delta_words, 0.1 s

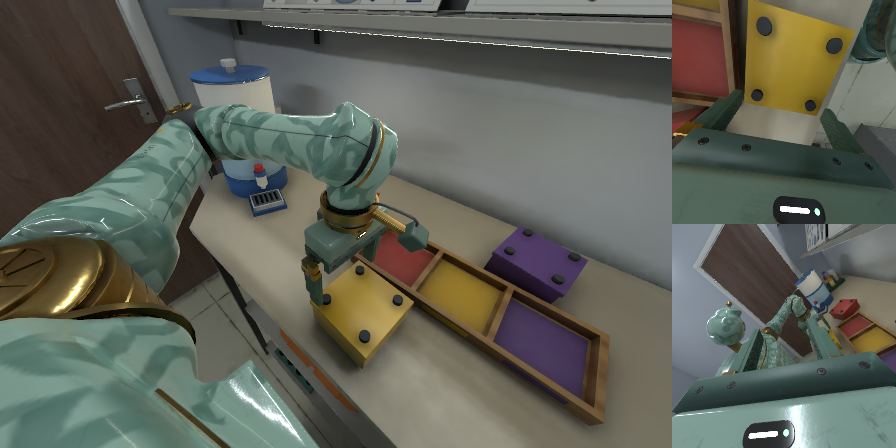R 343 12 -35, -74 0 67, 58 50 65, 62. L 14 320 227, -1 100 -1, -72 -1 -69, 110. Base. Head 42 43. Camera 415, 0 68 73, 100 0 0

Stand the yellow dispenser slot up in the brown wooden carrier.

R right 0 L left 1 down 14 near 1 tipaway 0 open 1 B500500500 E499500
